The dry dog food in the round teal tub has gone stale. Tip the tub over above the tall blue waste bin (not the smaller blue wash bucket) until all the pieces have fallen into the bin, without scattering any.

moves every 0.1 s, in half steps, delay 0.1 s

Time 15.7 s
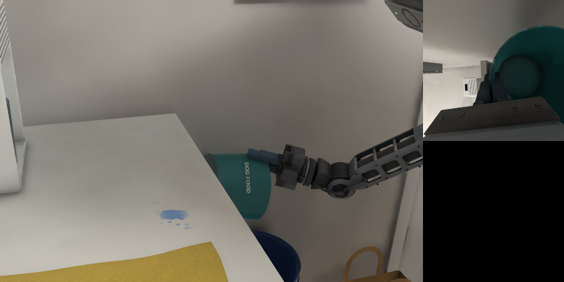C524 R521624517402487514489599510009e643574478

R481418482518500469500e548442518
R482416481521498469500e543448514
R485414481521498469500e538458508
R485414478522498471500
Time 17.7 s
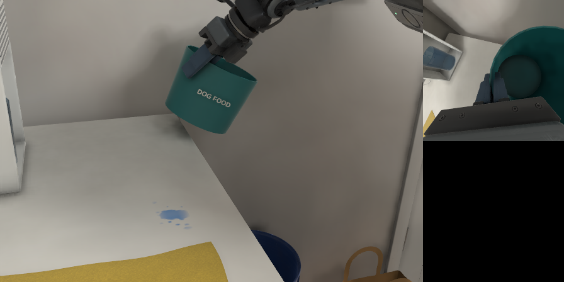C524 R484567487436574521555525580009e604505499

R433496453518484469500
R431500453517482468500
R429504451515482469500
R429510451512484472500
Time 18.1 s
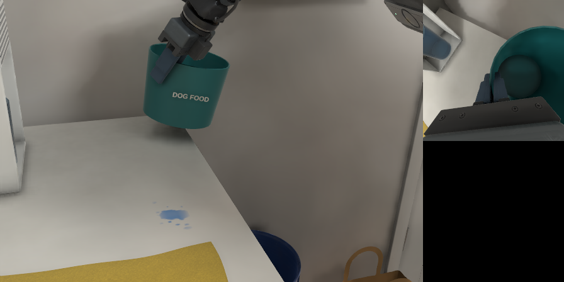C524 R469567477452585523548503588009e578497491

R429514454511486476500
R435516460508490485500
R444518467504494493500
R457520475503496497500
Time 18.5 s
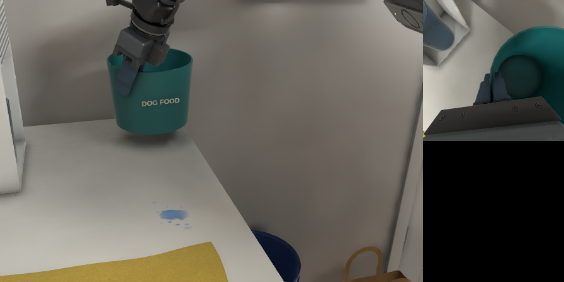C524 R455571469463590524539492592009e559499481

R467522482
R478522488
R489522491
R496518496
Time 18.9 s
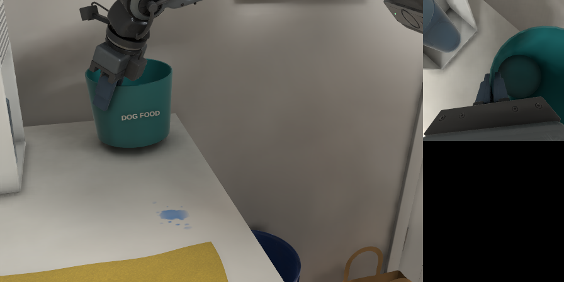C524 R448577465463590524538491592009e553503477

R499514499
hold
R501498499
hold
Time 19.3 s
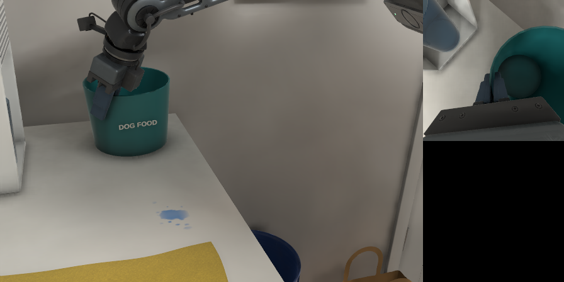C524 R447580465463590524538491592009e552505477

hold
R503496500500500500524
hold
hold
hold
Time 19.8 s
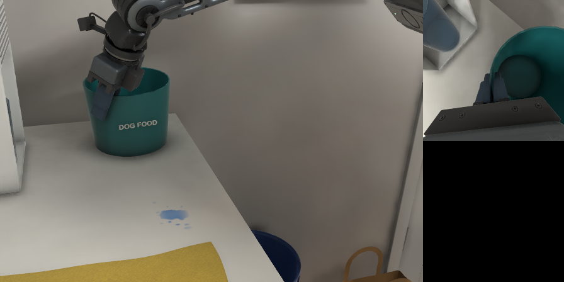C524 R447580465463590524538491592016e553505477

hold
hold
hold
hold
R506488497500500500540
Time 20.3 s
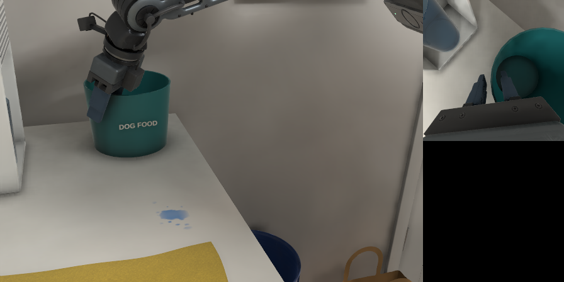C524 R447580465463590524538491592033e552505477

R510474493500500500540
R517458489500500500540e510466502
R522444485500500500540
R524432485500500500540
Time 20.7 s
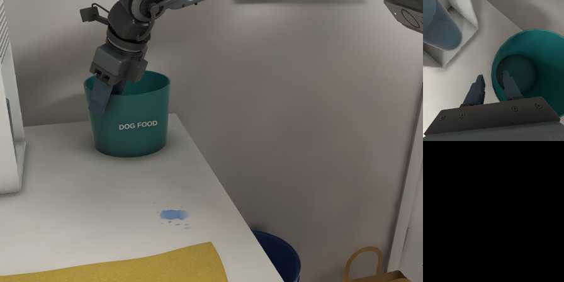C524 R450572463463590524538491592049e555499478

R526424484500500500540
R526422484500500500536
R523424484
R520436489
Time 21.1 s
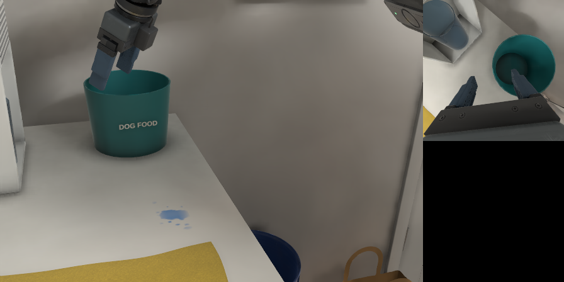C524 R455557459463590524538491592085e560489478

R514448492
R509468495
R504484496
hold
